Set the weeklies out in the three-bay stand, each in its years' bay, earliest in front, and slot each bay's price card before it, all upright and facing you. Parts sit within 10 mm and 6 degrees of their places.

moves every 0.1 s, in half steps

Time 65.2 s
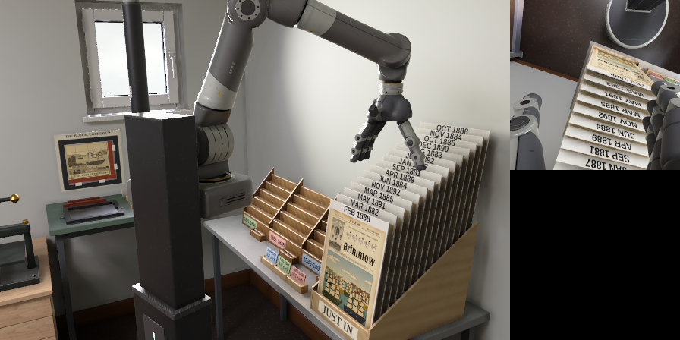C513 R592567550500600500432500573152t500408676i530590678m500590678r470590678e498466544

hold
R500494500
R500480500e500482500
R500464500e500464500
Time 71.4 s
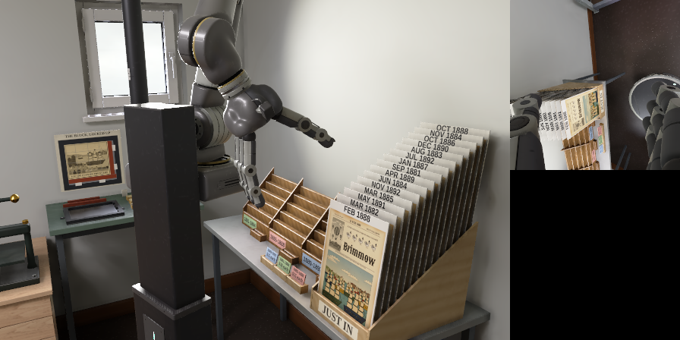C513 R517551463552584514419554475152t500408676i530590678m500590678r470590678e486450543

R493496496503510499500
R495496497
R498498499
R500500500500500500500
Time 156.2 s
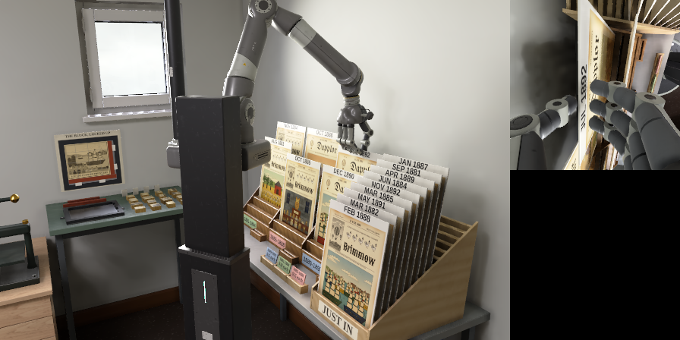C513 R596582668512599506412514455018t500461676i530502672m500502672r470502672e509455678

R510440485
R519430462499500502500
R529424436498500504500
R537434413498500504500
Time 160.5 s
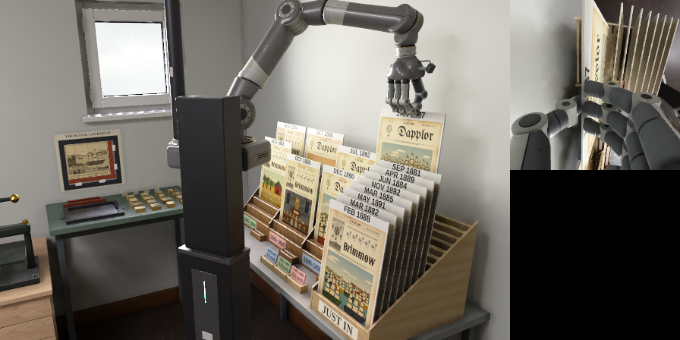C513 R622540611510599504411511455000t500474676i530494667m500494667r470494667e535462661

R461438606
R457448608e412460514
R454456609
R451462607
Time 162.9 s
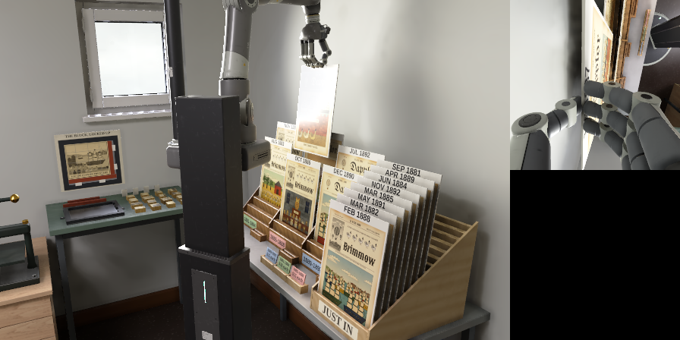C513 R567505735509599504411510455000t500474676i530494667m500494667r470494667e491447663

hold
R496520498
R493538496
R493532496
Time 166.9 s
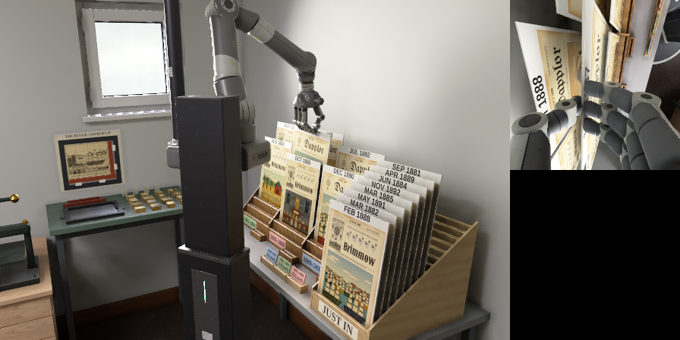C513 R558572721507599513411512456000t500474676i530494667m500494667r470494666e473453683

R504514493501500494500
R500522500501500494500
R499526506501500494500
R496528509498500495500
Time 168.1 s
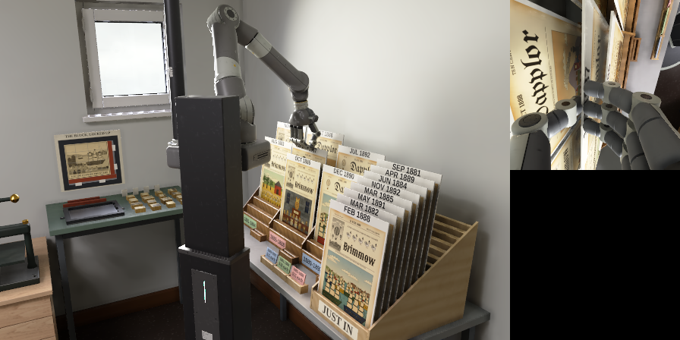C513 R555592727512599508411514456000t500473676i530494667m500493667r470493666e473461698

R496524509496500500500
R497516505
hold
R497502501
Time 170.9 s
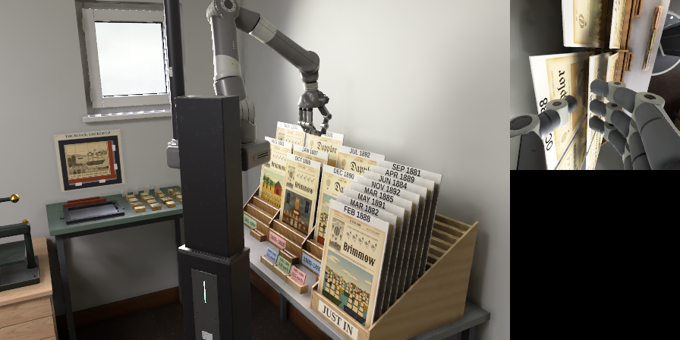C513 R564570710511599506411512455018t500461676i530502672m500502672r470502672e474453682

R554468393e535482453
R554478388e541484453
R554484386497500501500e546486453
R549486397e544488453
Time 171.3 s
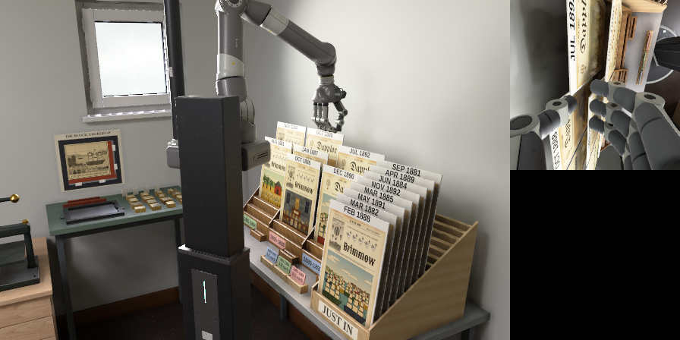C513 R575565689510599506411512455018t500461676i530502672m500502672r470502672e483449671

R545488411e539492453
R538490420e536494451
R530492435e529496452
R526494448e521500481
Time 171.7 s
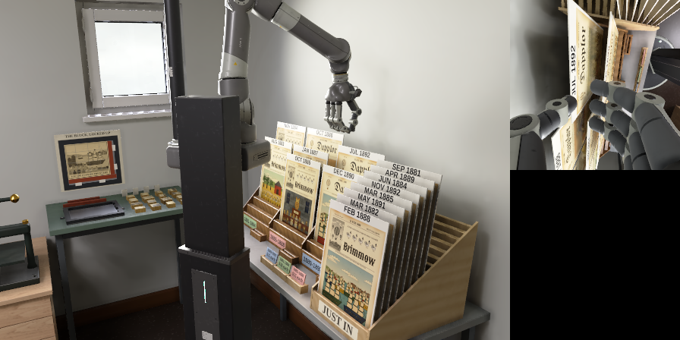C513 R585562668510599506411511455018t500461676i530502672m500502672r470502672e491447659

R521496457e517504520
R521496462e519508538
R523496458e523510543
R529496438499500502500e537516552
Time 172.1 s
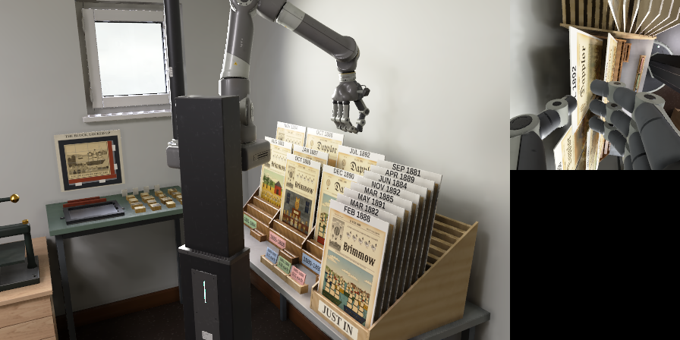C513 R589561658510599505411511455018t500461676i530502672m500502672r470502672e495448665

R536494424e553522560
R540494419e565528557
R544492412e579536553
R546492404e593546546
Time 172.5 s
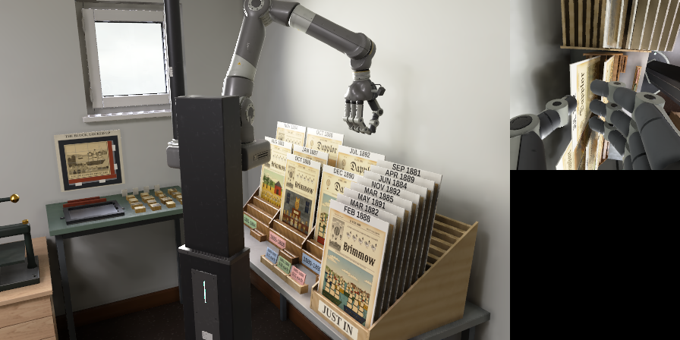C513 R598560640509600505411510455018t500461676i530502672m500502672r470502672e510455678

R547496401e602554533
R547498401e605556514
R545506402e596546483
R543518401498500499500
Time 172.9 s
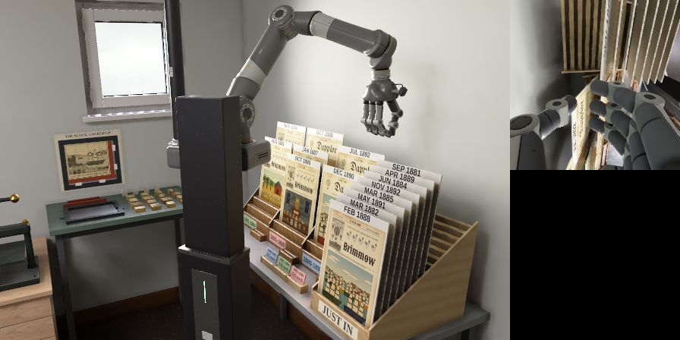C513 R607559621508600505411510455018t500461676i530502672m500502672r470502672e533466680

R539530399
R538546398498502499500
R530558412
R518564437498500499500
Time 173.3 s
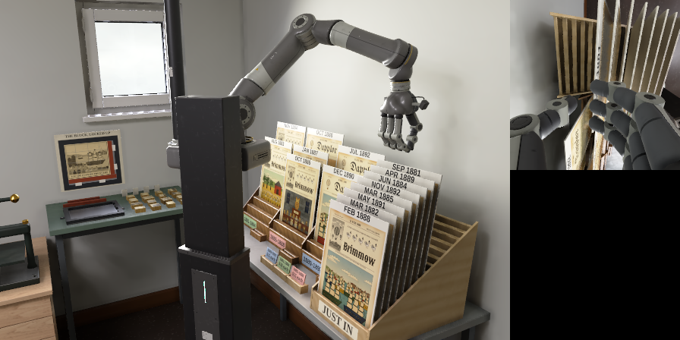C513 R617570597507600505411509455018t500461676i530502672m500502672r470502672e550476667

R504560464
R498550486
R496540498
R497530501
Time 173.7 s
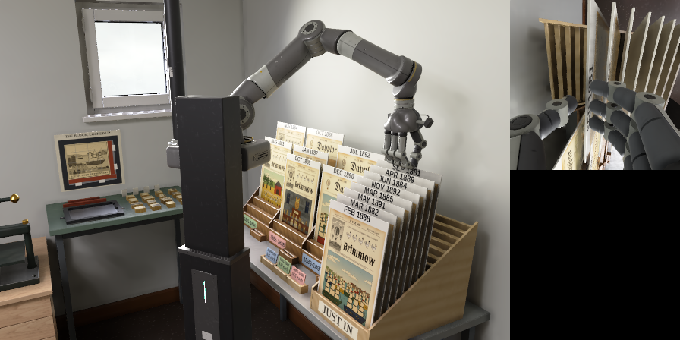C513 R617581592508600504411509455018t500461676i530502672m500502672r470502672e556481664

R497522501
hold
hold
hold
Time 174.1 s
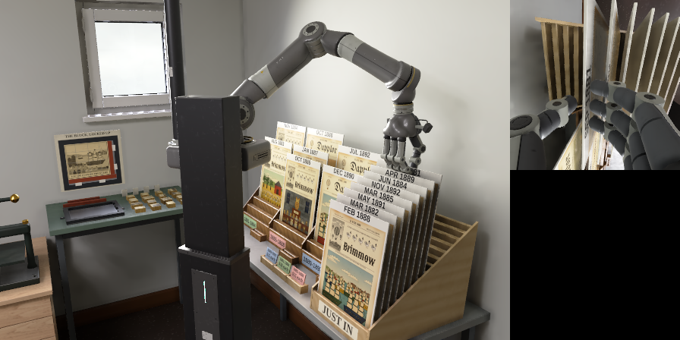C513 R617584592508600504411509455018t500461676i530502672m500502672r470502672e556482664

hold
R500500500t500517501i500489493m500489493r500489493
Rt500524496i500485491m500485491r500485491
Rt500525494i500487491m500487491r500487491
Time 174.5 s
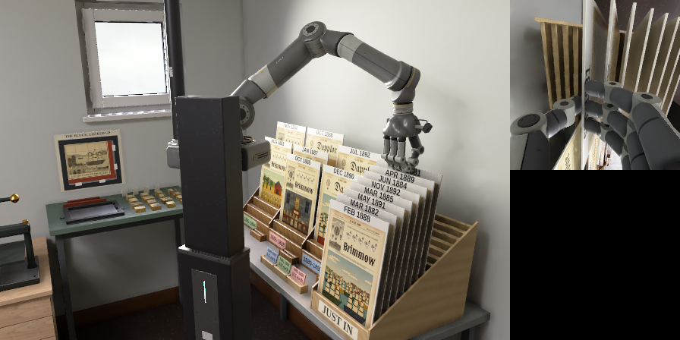C513 R617584592508600504411509455000t500473676i530494668m500494668r470494668e556482664

Rt500526491i500487490m500487490r500487490
Rt500528488i500486490m500486490r500486490
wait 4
R504480502
R507460504
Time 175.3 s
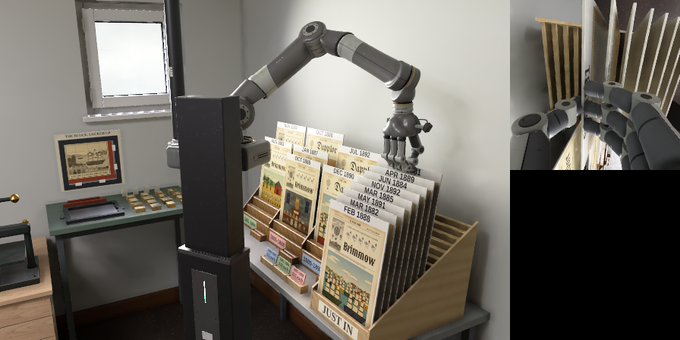C513 R617583592508600504411509455000t500474676i530494667m500494667r470494667e556481664

R505444503
R504436504
R509424504
R510416507
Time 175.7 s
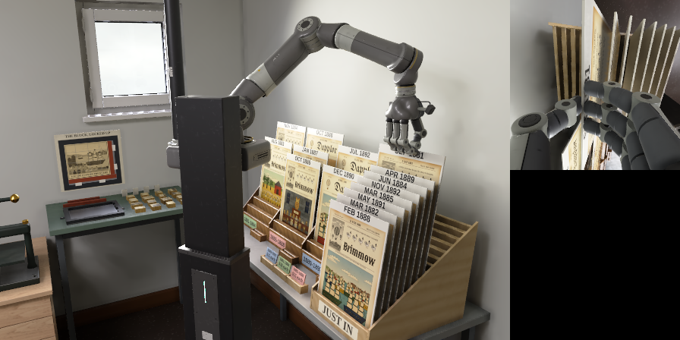C513 R619569593508600504411509455000t500474676i530494667m500494667r470494667e552477664

R507404517502500496500
R501398530505500494500
R493396550505500494500
R488400568504500493500
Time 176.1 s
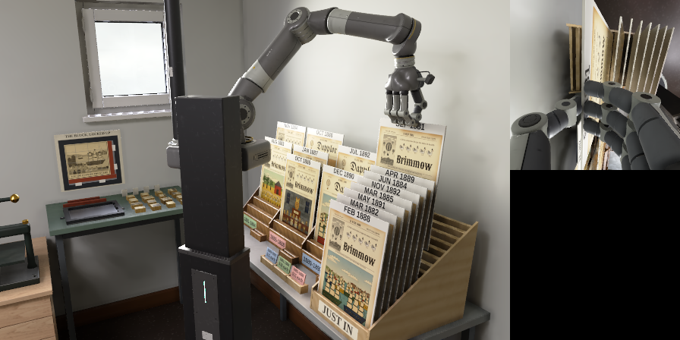C513 R619547599512599506412513455000t500474676i530494667m500494667r470494667e542468665

R484406581503500495500
R479410586504500497500
R474414588504500497500
R471418590e424470527
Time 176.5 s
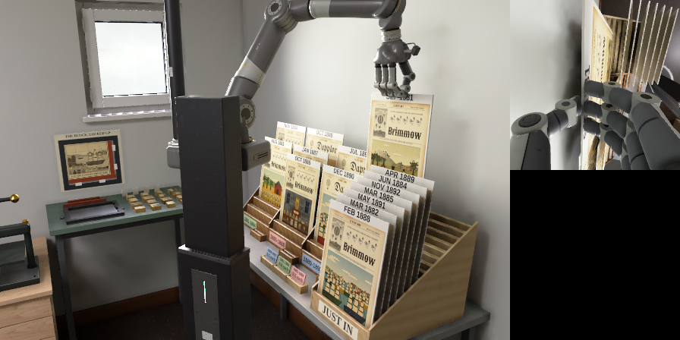C513 R616529615516598507412517456000t500474676i530494667m500494667r470494667e524459671

R468428587e424472513
R467436584
R464444576
R462454571e437482496
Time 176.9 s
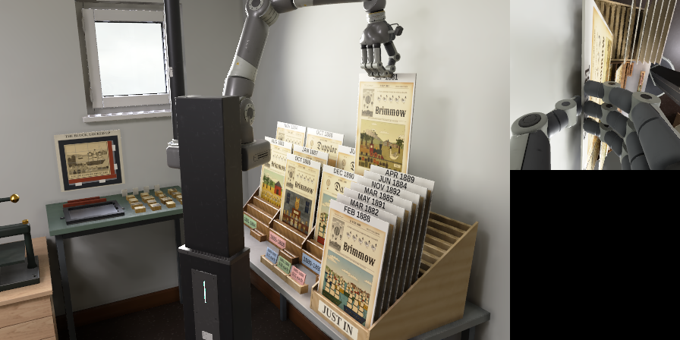C513 R608512636517598508412519456000t500474676i530494667m500494667r470494667e508453674

R462460571e443486498
R460466567500498504500e453494513
R457472568499500506500e460500527
R455476572497500505500
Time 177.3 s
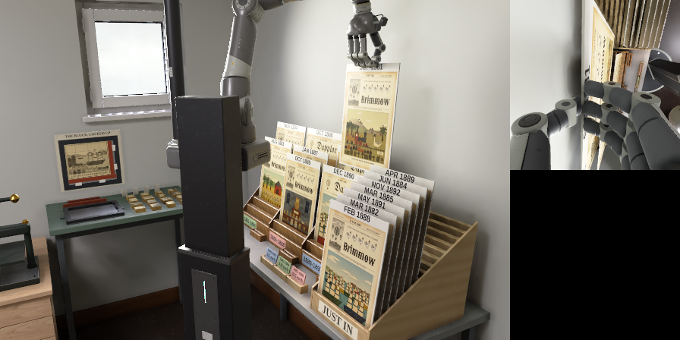C513 R599504650515599507412517456000t500474676i530494667m500494667r470494667e496451677

R447484579496498507500
R435494590498500508500
R429508598498500508500e444526564
R428522600496498509500e439530564
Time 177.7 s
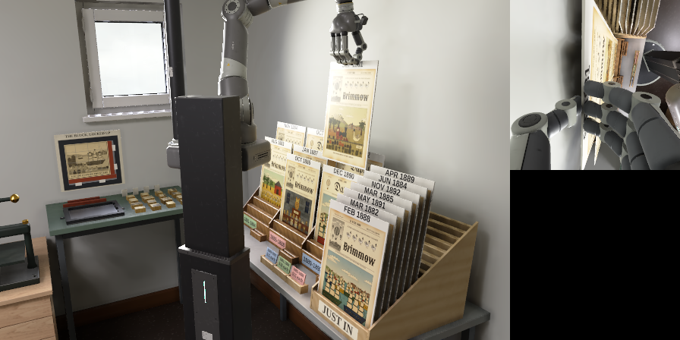C513 R586503669511599505411512456000t500474676i530494667m500494667r470494667e485456690

R429536598e437536563
R431546598499500506500e436540562
R434552597e437546558
R437556594e437550555
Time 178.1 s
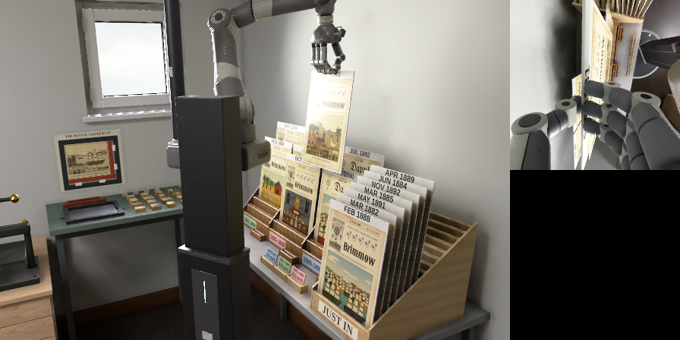C513 R570512690508600504411509455000t500474676i530494667m500494667r470494667e470465704

R438560592e437556551
R441562591e437558547
R441562591e437562540
R441560591e437566538
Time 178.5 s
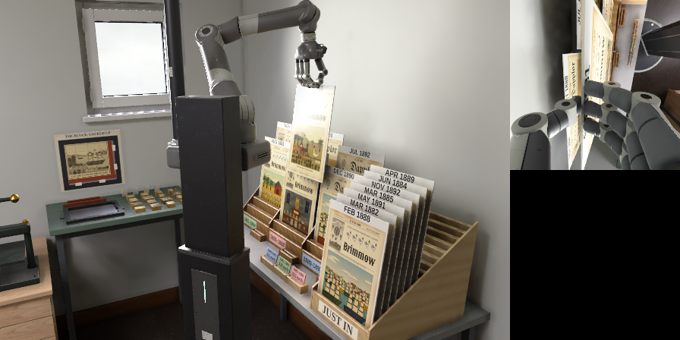C513 R559524708508600503411509455000t500474676i530494667m500494667r470494667e456479715

R439560590501500498500e437568531
R438558588e437570524
R436558589503500499500
R436558589
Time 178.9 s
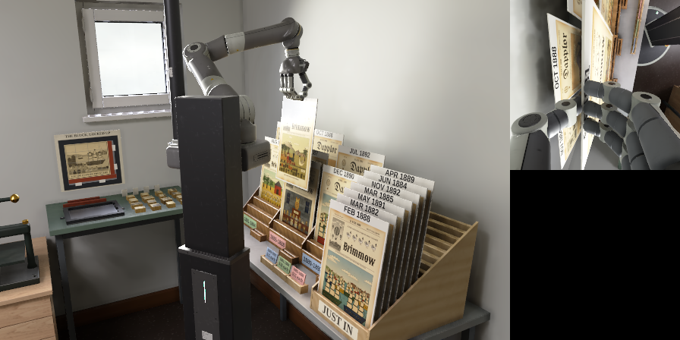C513 R545538728509600504411510455000t500474676i530494667m500494667r470494667e441496722

R437560587
R437562587
R439562586
R442564585
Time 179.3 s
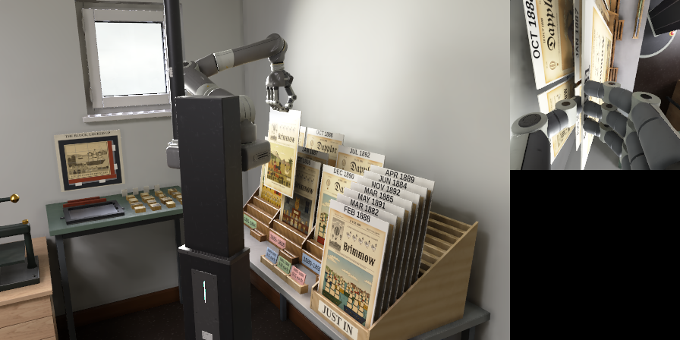C513 R531552748509599504411510455000t500474676i530494667m500494667r470494667e431513724

R441566587
R441564587500500500500
R440562589499498497500
R441560591495498497500
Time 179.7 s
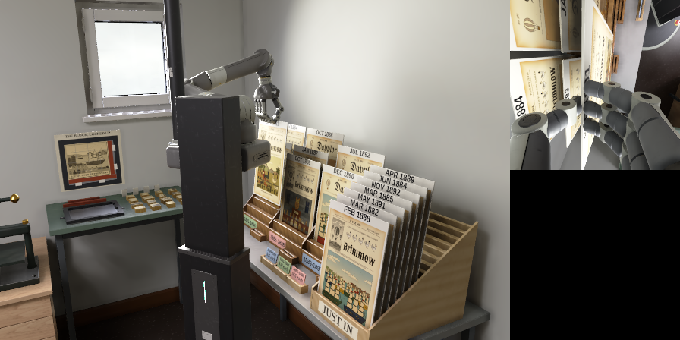C513 R516568770510599503411511455000t500474676i530494667m500494667r470494667e425531725

R443556588493500496500
R452552579495500497500
R463544560498500499500
R476534539500500500500
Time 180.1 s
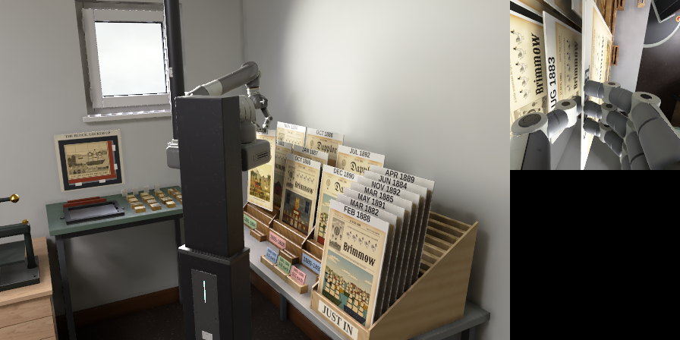C513 R505581786513599497411510455000t500474676i530494667m500494667r470494667e426544727

R487518521
R496504507
R500498500
hold
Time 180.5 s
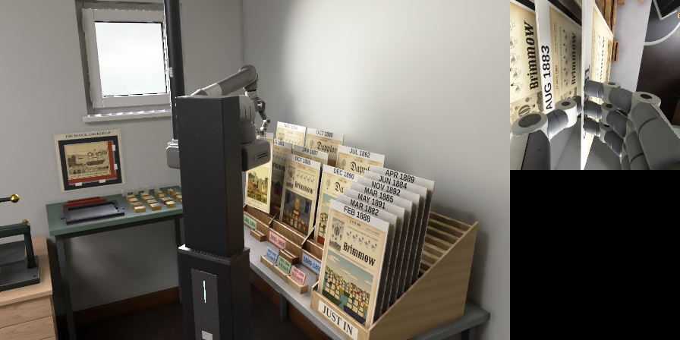C513 R503583789513599498411510455000t500474676i530494667m500494667r470494667e426546727

hold
R500508500
R500528500
R499536502
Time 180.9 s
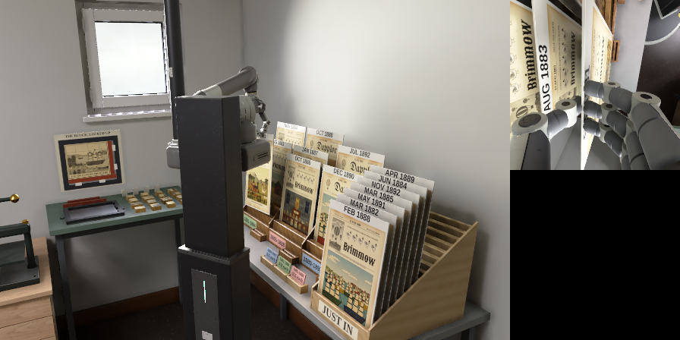C513 R503586789513599498412510455000t500474676i530494667m500494667r470494667e426549726

R500528504
R497516510501500498500
R496506513502500496500
R497504514502498496500
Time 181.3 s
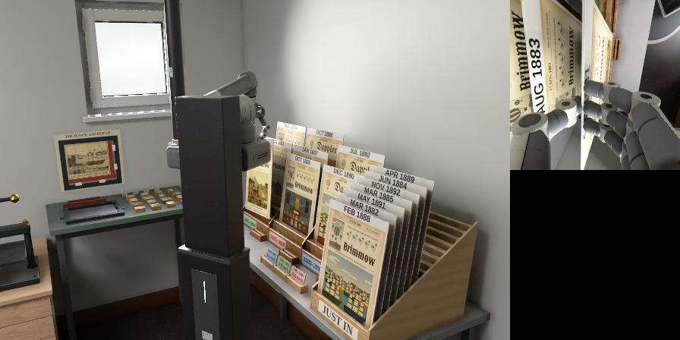C513 R502591791514599498412511455000t500474676i530494667m500494667r470494667e426554726

R504510509502498496500
R510518503503500499500
R512522499
R510524494504500500500
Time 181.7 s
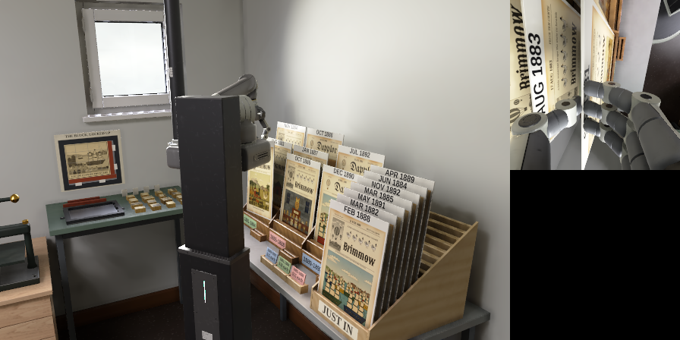C513 R504594793515599499412513454000t500474676i530493667m500494667r470494667e427557726

R506528487506500501500
R504530484505500503500
R504530482
R504530484503500504500
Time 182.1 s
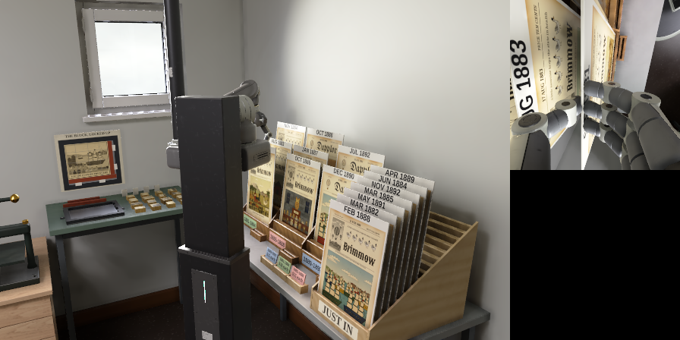C513 R505601790514599502412513455000t500474676i530494667m500494667r470494667e426563724

R502530483502500505500
R501530485502500505500e493508492
R501528485503500504500e490496493
R501526485502500505500e491492496
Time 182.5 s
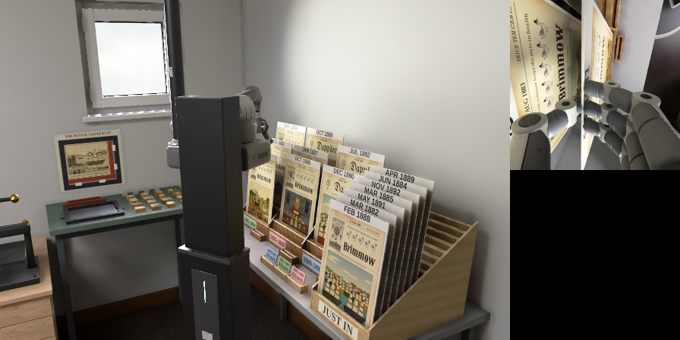C513 R505608786510599504411511455000t500474676i530493667m500494667r470494667e425565723

R500524487
R500516491501500503500
R500506496499500502500
hold
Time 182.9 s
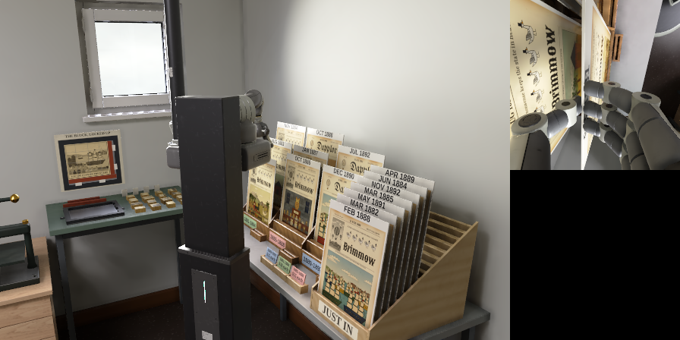C513 R505612784508600504411509455000t500474676i530494667m500494667r470493667e424566722

R501500498
Rt500523491i500492495m500492495r500492495
Rt500481500i500507506m500507506r500507506
Rt500482499i500509506m500509506r500509506
Ri500511507m500511507r500511507
